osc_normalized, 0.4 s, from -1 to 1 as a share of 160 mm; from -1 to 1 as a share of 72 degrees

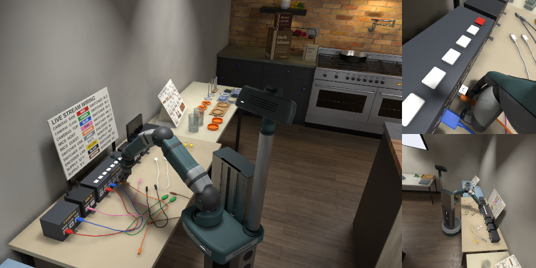R 221 -618 881, 59 3 -81, -69 -49 -53, 1, tips 17 35 106, 19 55 107, 6 46 62. Base. Camera 751 863 2043, -53 -70 -48, -81 58 3

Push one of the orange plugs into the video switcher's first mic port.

[-0.037, 0.050, 0.012, 0.003, -0.005, -0.020, 1.00, -0.001, -0.012, 0.007, 0.001, 0.010, 0.007, 0.000, 0.000, 0.000, 0.001, 0.000, 0.001]
